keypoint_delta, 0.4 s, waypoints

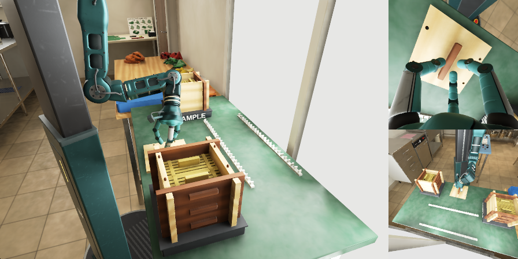R -123 503 767, -23 97 -6, -25 0 97, 25, tips 0 -27 152, 16 9 152, -16 9 152. Base. Camera 562, -1 50 86, 100 2 0

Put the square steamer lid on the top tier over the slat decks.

R501521501498501504501501495t500501500i500500499m500500500 B500500500
